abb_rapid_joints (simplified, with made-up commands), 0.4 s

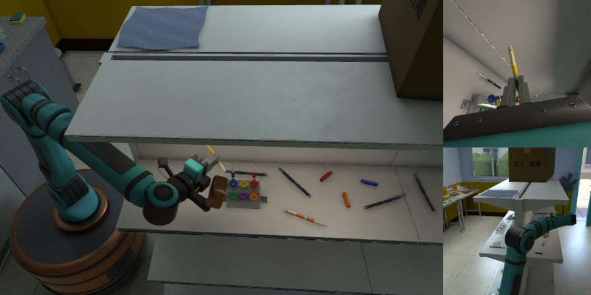R joints 45 11 89 76 90 -1, 707 -337 173, 65 72 -23, 27 7 96, 8. Base. Camera 675 -965 923, 6 67 -74, 99 -13 -4
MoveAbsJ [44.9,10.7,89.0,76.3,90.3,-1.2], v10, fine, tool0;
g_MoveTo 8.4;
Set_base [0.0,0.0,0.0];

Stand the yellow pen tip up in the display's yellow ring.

MoveAbsJ [43.5,16.8,81.0,82.9,96.1,-38.4], v150, fine, tool0;
g_MoveTo 6.8;
